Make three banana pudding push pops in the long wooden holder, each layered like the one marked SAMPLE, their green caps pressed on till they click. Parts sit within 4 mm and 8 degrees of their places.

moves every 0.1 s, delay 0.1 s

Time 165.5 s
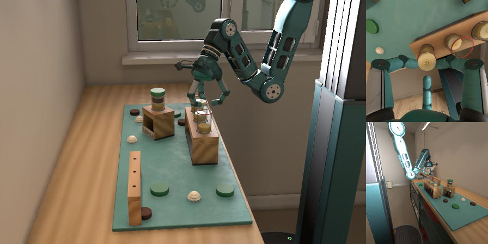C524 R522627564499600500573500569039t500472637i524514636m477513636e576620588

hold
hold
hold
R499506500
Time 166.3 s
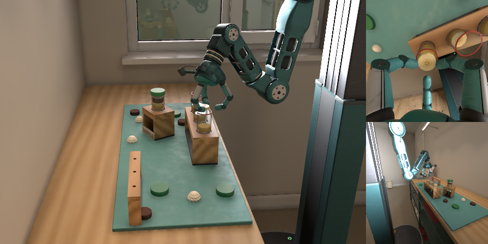C524 R522631563500600500573500569039t500472637i524514636m477513636e579621589

Rt500499500i501500500
Rt500498500i501501500m499501500
Rt500498500i502501500m498501500
Rt500497500i503502500m497502500
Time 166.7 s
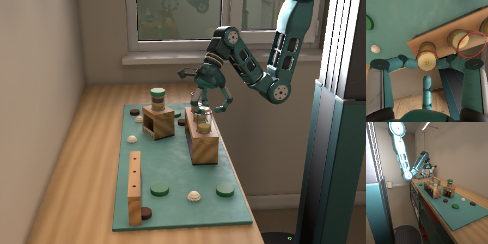C524 R522632563500600500573500569041t500470637i525514637m476514636e579621589

Rt500497501i503502501m496502500
Rm497502501
Rt500499500i501501500
hold
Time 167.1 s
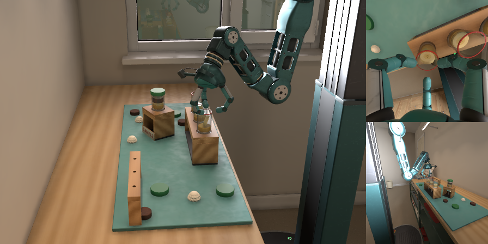C524 R522632563500600500573500569048t500467638i528516637m473516637e579621589

hold
R500497500
R500493500t500499503i503502504m497502504
R500490500t500495508i507504511m492505511
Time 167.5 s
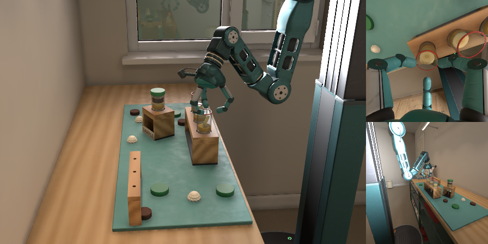C524 R522631563500600500573500569049t500467637i528516637m472516637e578621589

R500490500t500489514i511506514m488507514
R499492500t500485511i514508510m486508510
R498494500t500483506i515508505m486508505
R497494501t500483502i515509502m485508502
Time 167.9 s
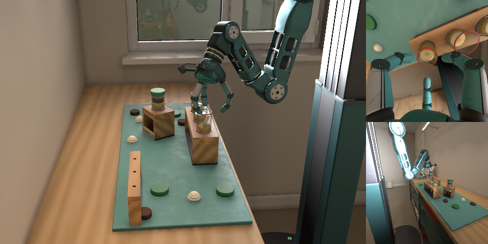C524 R522628563500600500573500568080t500453651i542524651m458524652e575620588

R496494502t500481500i515509500m485509500
R494497502t500480500i516509500m484509500
R493499502t500485500i512507500
R491500502t500492500m493504500
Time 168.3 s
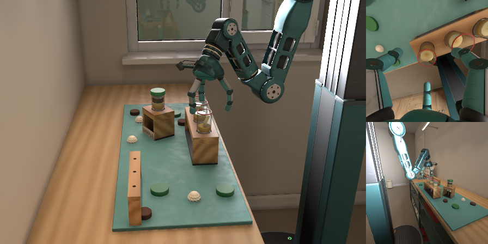C524 R520626564500600500573500569125t500429653i561535653m439535653e572620587

R491500503
R490500503
R489500503
R489500503
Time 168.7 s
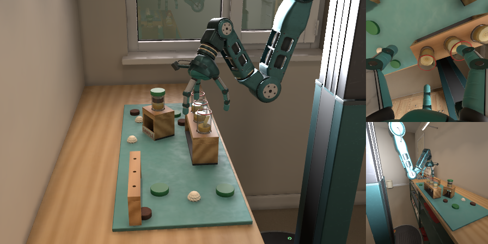C524 R516626565500600500573500568135t500424653i566538653m434538653e569619588

R489500504500501500500
R488500504
R488500504
R488500504
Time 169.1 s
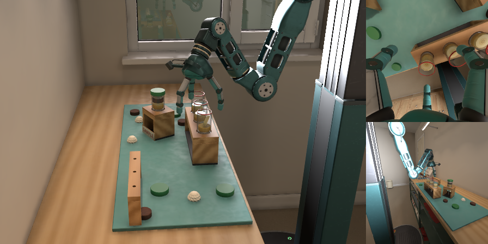C524 R511626567500600500573500568135t500424653i566538653m434538653e566618588

R488500504
R489500503
R489500503
R490500503501501500500
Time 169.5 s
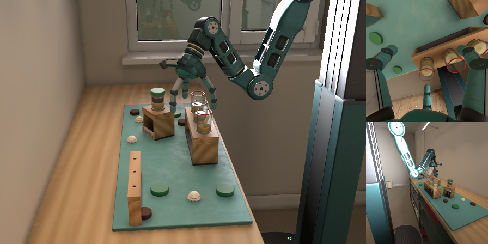C524 R507626568500600500573500568135t500424653i566538653m434538653e563617588

R490499503
R491499502
R492500502
R494500502
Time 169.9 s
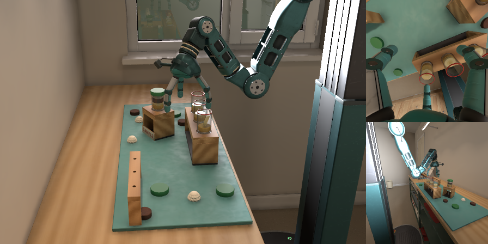C524 R503626569501600501574499567135t500424653i566538653m434538653e560616588

R495500502
R497500501
R498500501
R499502501
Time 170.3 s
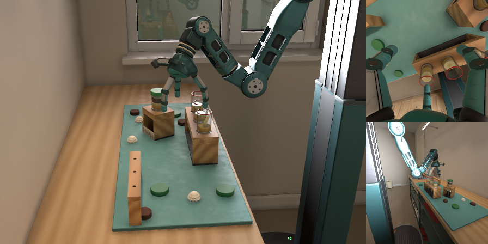C524 R501626570500600501574499567135t500424653i566538653m434538653e559615588

R500505500
R500506500
R500506500
hold
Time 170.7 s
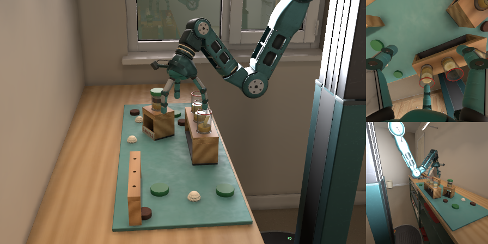C524 R500628570501600501574499567135t500424653i566538653m434538653e560616589

hold
hold
R500501500
R500503500499501501500
R500505500
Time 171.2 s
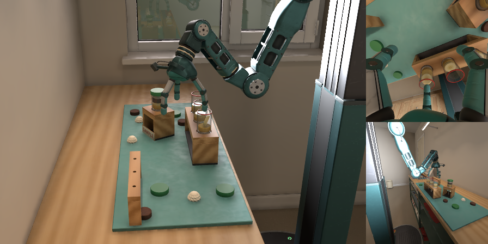C524 R500629570500600501574499567135t500424653i566538653m434538653e561616589

R500506500
R499506500
R500506500
R500505500
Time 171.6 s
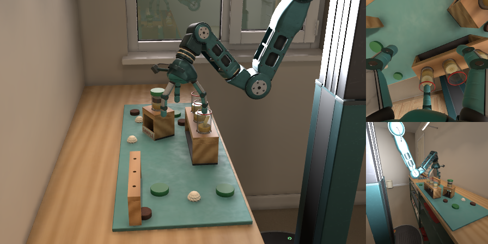C524 R500631570500600500575500567135t500424653i566538653m434538653e563617589

R501504500
R502503500
R504503499
R504502499
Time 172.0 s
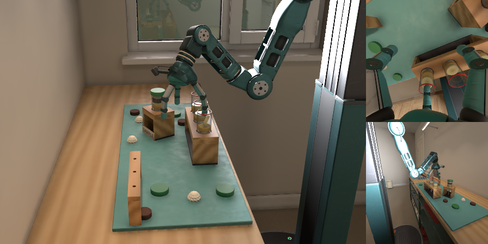C524 R501633570500600500575500567135t500424653i566538653m434538653e565617589

R503501499
R503501499
R503502499
R503503499
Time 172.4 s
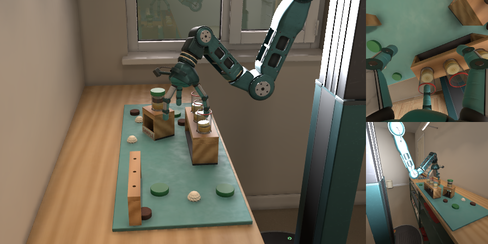C524 R502633570500600500575500567135t500424653i566538653m434538653e566618589

R502504499
R501503500
R500502500
hold
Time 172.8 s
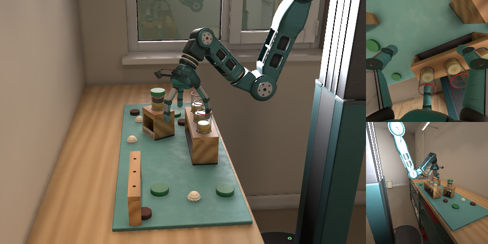C524 R503635570500600500575500567135t500424653i566538653m434538653e567618589

R500501500
hold
hold
hold
R498496500
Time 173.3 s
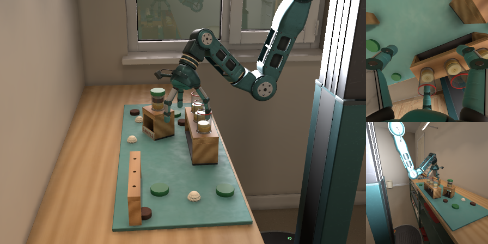C524 R503635570500600500575500567135t500424653i566538653m434538653e568618589

R497492501
R497488501
R498485501
R498481501
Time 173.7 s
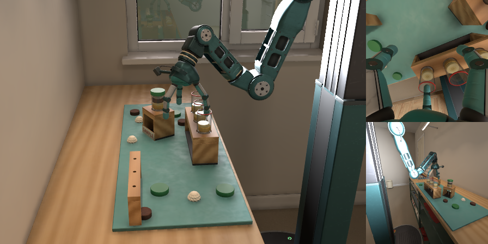C524 R502631570499600500575500567135t500424653i566538653m434538653e564617589

R498479500
R498479499499499502500
R496481495499497505500
R485487482498491509500
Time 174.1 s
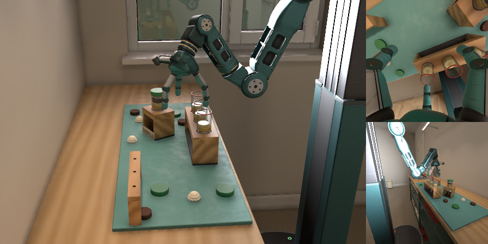C524 R501622569496600499573504568135t500424653i566538653m434538653e559615588

R474494465497485514500
R466501450496481517500
R464505441496480518500
R466508436496480519500
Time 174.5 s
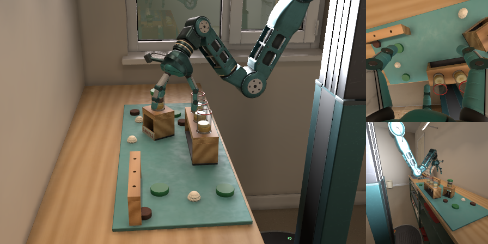C524 R487621551476597491552520583135t500424653i566538653m434538653e557614583

R470509435495481519500
R476510433495483519500
R480511432495484520500
R485513430494486521500
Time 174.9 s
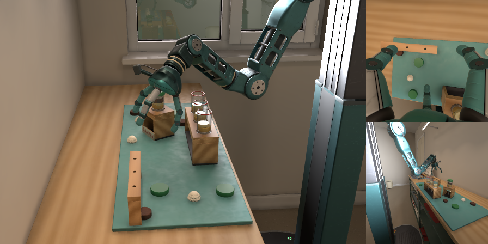C524 R475625523455587478522535591135t500424653i566538653m434538653e557613577

R489516429494488521500
R495520430495490521500
R500523434496493522500
R504526447498496520500
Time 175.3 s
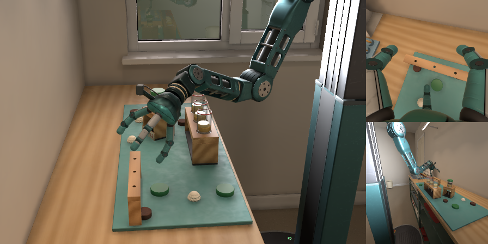C524 R471632494436569466498543590135t500424653i566538653m434538653e560612569

R507527462500499517500
R506524479500500511500
R504518491500501506500
R501509498
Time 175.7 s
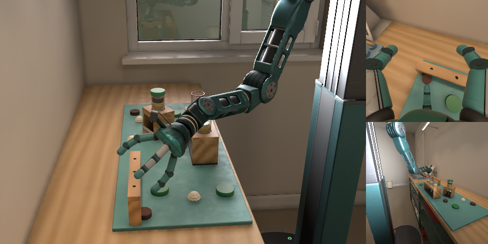C524 R473641483426557466490541591135t500424653i566538653m434538653e562611564

R501503500
hold
hold
hold
R500505500e500505500
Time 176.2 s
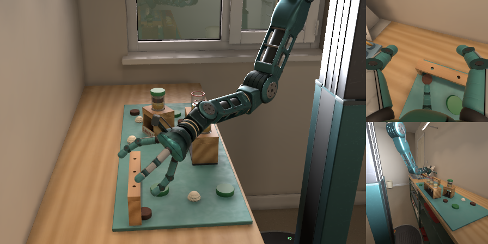C524 R473642483425557466490541591135t500424653i566538653m434538653e562611564

R500513500e500512500
R500519500e500519500
R500517500e500519500
R500511500e500512500
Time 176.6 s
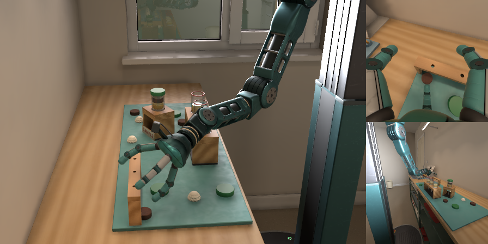C524 R473649483425557466490541591135t500424653i566538653m434538653e562617564

Re499504500
hold
hold
R492501496
R483502492
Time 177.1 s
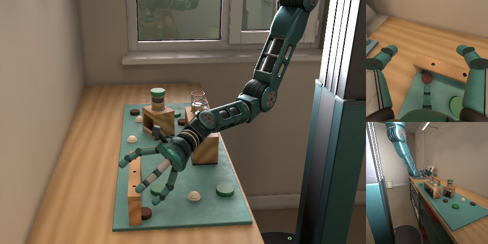C524 R473650483425557466490541591135t500424653i566538653m434538653e561618563

R477502489
R477503489501500500500
R479501490
R483501492
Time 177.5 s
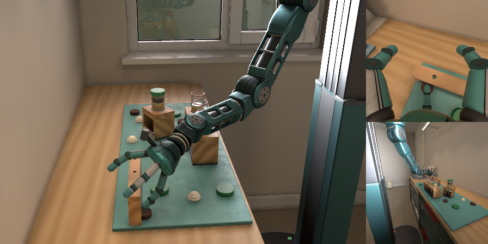C524 R464651479425557466490541591135t500424653i566538653m434538653e552610557

R488502494
R492504497
R497508498
R500511500
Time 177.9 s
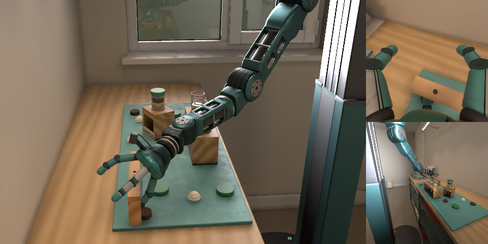C524 R459652477425557466490541591135t500424653i566538653m434538653e547604553

R506507502
R511503505
R516501508
R518500509m498501499
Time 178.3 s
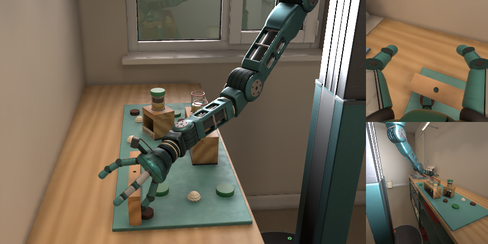C524 R462654478425557466490541591134t500424653i566538653m436537653e551609556

R519500509
R518499509
R516500509m498501499
R514500507
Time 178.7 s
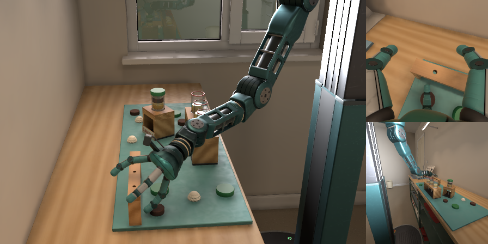C524 R470654481425557466490541591134t500424652i566538653m435537653e559616562

R509496503
R504491501
R503488502
R505488503m500500501
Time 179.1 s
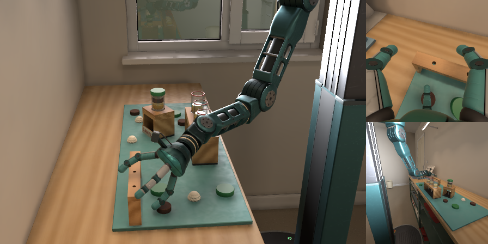C524 R473652483425557466490541591136t500424652i566538653m434538652e562618564

R505492502
R503497501m501500500
hold
R499500500
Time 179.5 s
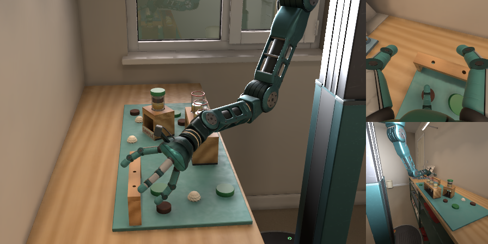C524 R475649484425557466490541591135t500424652i566538653m434538653e563619565

R499500500t500503500i498499500m502499500
R500497500500500499500t500508500i493496500m507496500
R501495499500499499500t500511500i490494500m511494500
R501494497500499497500t500509500i490494500m511494500
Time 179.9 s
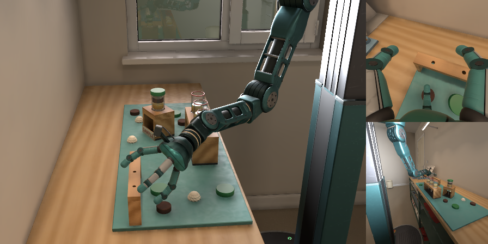C524 R475649483426558466491541591125t500430653i562536653m439535652e563619565

R501494495500499496500t500506500i490494500m511494500
R502494494501498493500t500504500i490494500m511494500
R503497494502498491500t500505500i490494500m511494500
R503498495502499489500t500507500i490494500m511494500
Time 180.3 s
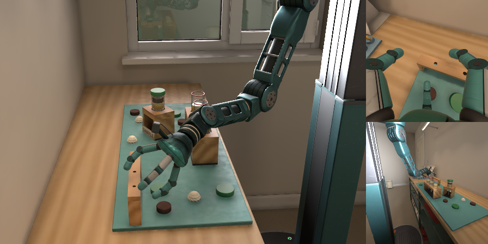C524 R475647481431564465491541591099t500438653i549528653m452528652e561617563

R504500496503500488500t500509500i490494498m511494496
R504500497503501487500t500509500i490494493m510494491
R504500498504501486500t500509500i490494489m510494486
R505501500504502486500t500510498m504498493
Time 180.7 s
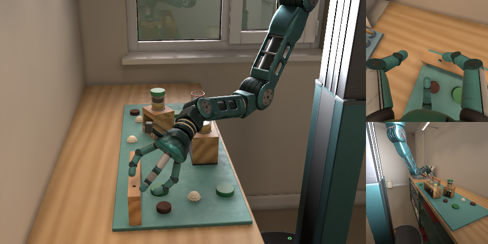C524 R477647480443576468499538592071t500448653i536521648m466519646e557614559

R505501502505503486500t500512492i496498493m504498493
R505501503505505485500t500512489i497498495m502499497
R505500504505506485500t500510489i499499498m501500500
R506501506505506485500t500510497i491495495m508495496
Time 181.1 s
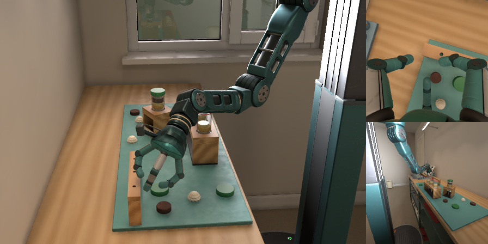C524 R480648481459588476511531594052t500464643i529517639m472516638e553610556

R506500507505506486500t500497502i499500498m500500499
R505499508506507486500t500499499i501500499
R505499508506508487500t500499496
R505500508506509488500
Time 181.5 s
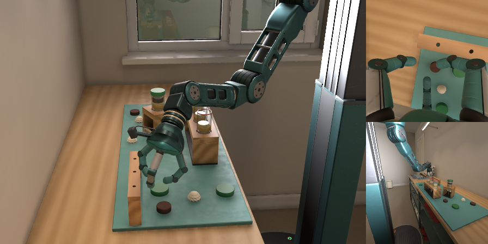C524 R483648484476596486525520595048t500466641i527516637m473516637e549605553

R506501508505509489500t500501497
R505501507505508490500
R504503507504507491500
R503505505503506493500
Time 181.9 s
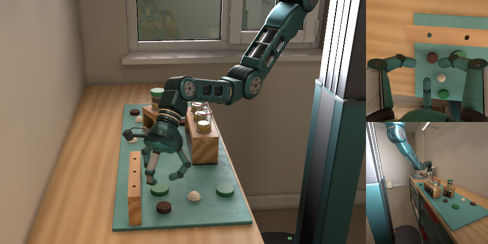C524 R486649487491599495539509592049t500467637i528516637m472516637e546601551

R503508505503506494500
R503511504503505495500
R503515503502504496500
R502520503
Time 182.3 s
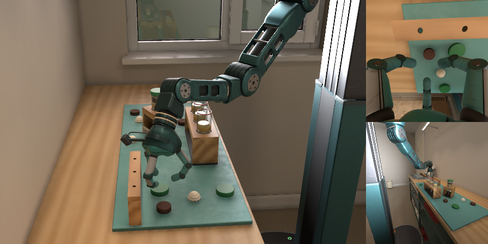C524 R487652489499600499547501588049t500467637i528516637m472516637e545600550

R501521502501501499500
R501519502
R501516501
R501513501
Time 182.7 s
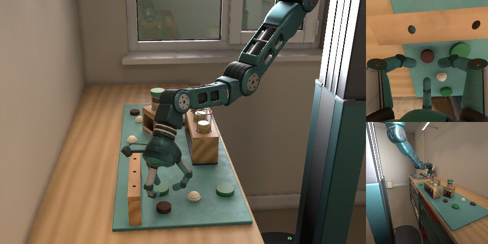C524 R488660490501600500548499588049t500467637i528516637m472516637e545600550

R501510501
R500505500
hold
hold
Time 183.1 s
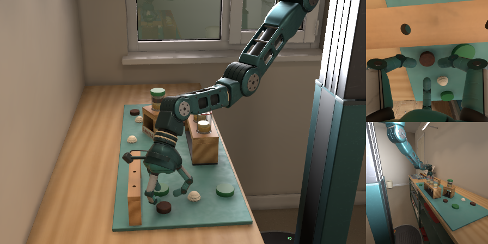C524 R488664490501600500548500588049t500467637i528516637m472516637e545600550

hold
R501511501500501501500
R501523501t500502500i498499500m503498500
R501527501t500508500i493496500m507496500
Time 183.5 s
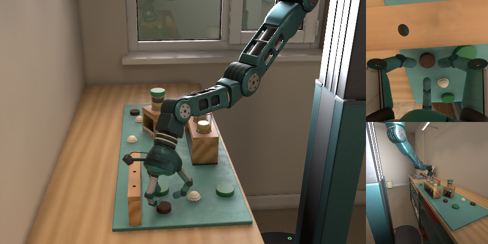C524 R488669491500600500549500587048t500468637i528516637m472516637e545600550

R500520499t500511500i490494500m510494500
R500512500t500507499i495497499m505497499
Rt500500499i499499499m501500499
Rt500501498i496498497m503498497
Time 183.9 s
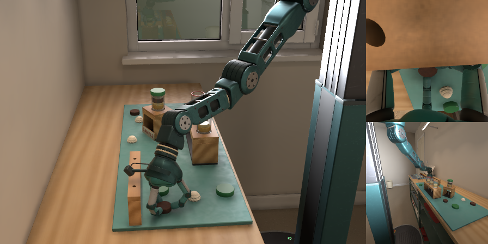C524 R488674490499600500549500587035t500475637i523513637m478513637e544598549

Rt500503498i493496497m506497497
Ri494497497
hold
R500500500
R500496500e500495500
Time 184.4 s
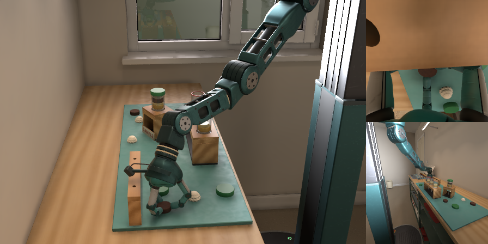C524 R488674491500600500549500587033t500475636i522512636m479512636e544598549

R500488500e500488500
R500481500e500481500
R500481500e500481500
R500488500e500487500
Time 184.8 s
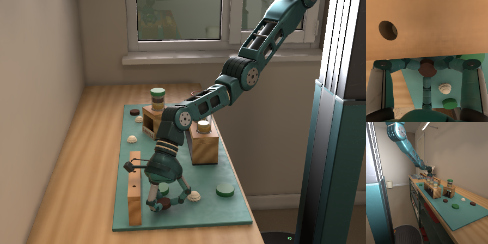C524 R488669490500600500549500587032t500476636i521512636m479512636e544592549

R500496500e500495500
hold
hold
hold
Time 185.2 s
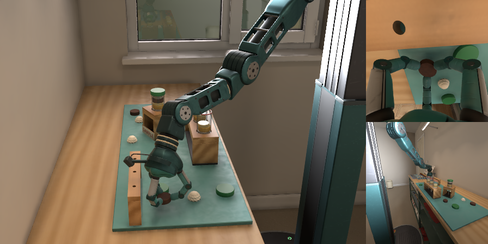C524 R488667490500600500549500587032t500476636i521512636m479512636e544591549

hold
R498492504499501500500
R496484510499502499500
R493477521499503499500
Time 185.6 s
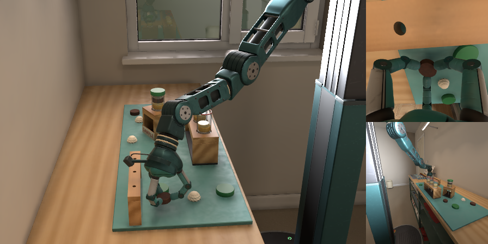C524 R487665491500600499550501587031t500476636i521512636m479512636e545593551

R492472532499504498500
R495470542498505498500
R499470547499506498500
R505471552499506499500
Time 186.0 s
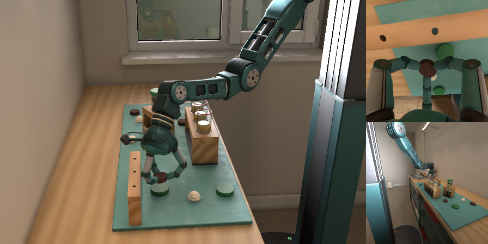C524 R485653505501600497555502584031t500476636i521512636m479512636e548603562

R510471555500506499500
R517472557500506499500
R522473557501506499500
R527475556502506499500
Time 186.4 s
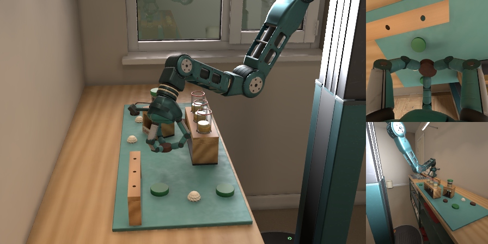C524 R491641528501600495562503578031t500476636i521512636m479512636e556611574

R531476554502506499500
R536478551502505499500
R539480549502505500500
R538484543503505500500
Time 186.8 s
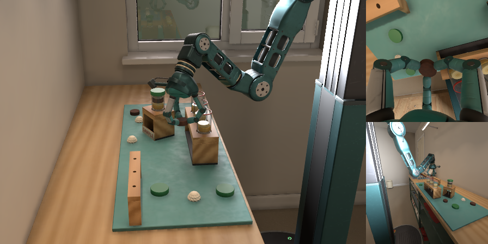C524 R505631550500600496568503573031t500476636i521512636m479512636e565617584

R534488536503505499500i497497499m504497498
R526494525
R518499516502502499500
R509501508
